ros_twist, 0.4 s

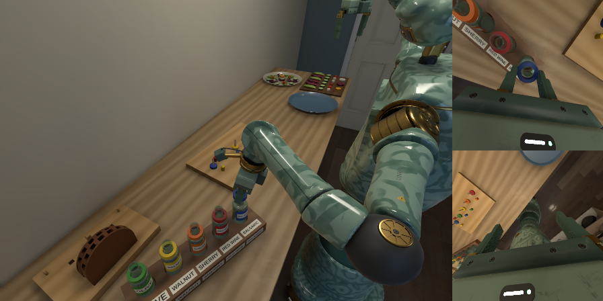R 310 -302 461, 0 0 -100, -56 -83 0, 110. L 356 439 159, 21 6 -98, 28 -96 1, 40. Base. Camera 131 814 653, 47 -64 -61, -82 -58 -2

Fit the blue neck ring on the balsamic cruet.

right_twist: {linear: {x: 0.000, y: 0.000, z: 0.000}, angular: {x: 0.00, y: 0.00, z: 0.00}}
right_gripper: {position: 0.110}
left_twist: {linear: {x: 0.000, y: -0.001, z: -0.052}, angular: {x: 0.00, y: 0.00, z: 0.00}}
left_gripper: {position: 0.030}
cmd_vel: {linear: {x: 0.000, y: 0.000}, angular: {z: 0.000}}
